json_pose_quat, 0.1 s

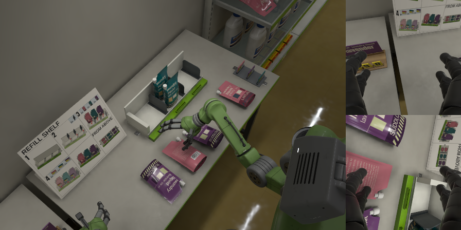R 583 -181 934, 49 46 -74, 76 21 62, 124, tips 18 -70 147, 18 70 146, -18 70 147, -18 -70 146. L 581 331 1063, 69 -17 -71, -23 -97 0, 124, tips 19 70 147, 18 -70 146, -18 -70 147, -18 70 146. Base. Camera 141 410 2195, 34 -45 -83, -80 -60 0
{"right": {"position": [0.583, -0.181, 0.934], "rotation": [0.077, 0.524, 0.773, 0.349], "gripper": 0.124, "thumb": [0.018, -0.070, 0.147], "index": [0.018, 0.070, 0.146], "middle": [-0.018, 0.070, 0.147], "ring": [-0.018, -0.070, 0.146]}, "left": {"position": [0.581, 0.331, 1.063], "rotation": [0.047, 0.918, -0.107, 0.379], "gripper": 0.124, "thumb": [0.019, 0.070, 0.147], "index": [0.018, -0.070, 0.146], "middle": [-0.018, -0.070, 0.147], "ring": [-0.018, 0.070, 0.146]}, "base": [0.000, 0.000, 0.000]}

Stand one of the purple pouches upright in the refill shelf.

{"right": {"position": [0.568, -0.148, 0.927], "rotation": [0.083, 0.426, 0.857, 0.278], "gripper": 0.123}, "left": {"rotation": [0.046, 0.918, -0.108, 0.380], "gripper": 0.125, "thumb": [0.019, 0.070, 0.146]}}
